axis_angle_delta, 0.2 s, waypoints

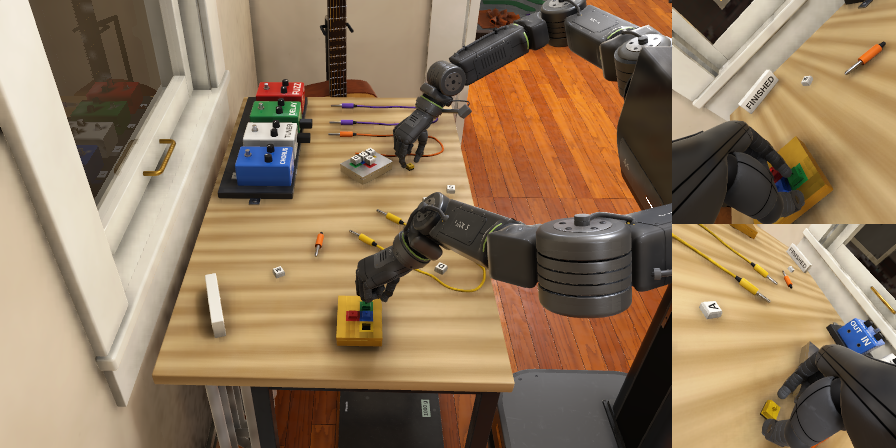R 469 -358 23, 0 0 -100, 81 58 0, 14, tips 12 21 104, 13 58 106, 6 37 62, -8 34 55, -18 33 50. L 554 105 49, 0 0 -100, -100 -2 0, 8, tips 13 -25 104, 13 -55 105, 5 -36 62, -8 -34 55, -18 -33 50. Base. Camera 580 838 801, 4 -78 -63, -100 -4 -1

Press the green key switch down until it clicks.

right position: 0.0 0.0 -0.8; rotation: 0.04 0.38 0.92 0.2; gripper: 1.4; thumb: 0.0 0.0 0.0; index: 0.0 0.0 0.0; middle: -0.1 0.0 -0.1; ring: 0.0 0.0 0.0; little: 0.0 0.0 0.0
left position: -0.2 0.1 -0.9; gripper: 0.9; thumb: 0.0 0.1 0.0; index: 0.0 0.0 0.0; middle: 0.0 0.0 -0.1; ring: 0.0 0.0 0.0; little: 0.0 0.0 0.0
base: 0.0 0.0 0.0
